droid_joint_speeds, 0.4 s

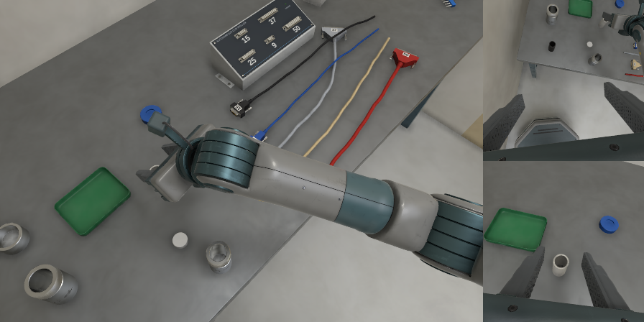R joints 39 21 -28 83 -164 70 27, 834 -268 906, 69 -3 -72, -4 -100 0, 60. L joints 165 3 -147 136 122 -14 -88, 465 40 1216, 38 -19 -90, 9 -97 24, 128. Torso joints 783. Camera 515 -87 1475, 28 -42 -86, -83 -55 0

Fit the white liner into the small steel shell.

[0.00, -0.01, -0.01, -0.05, -0.01, -0.04, -0.01, 0.53, 0.00, 0.00, 0.00, 0.00, 0.00, 0.00, 0.00, 0.00, 0.000]
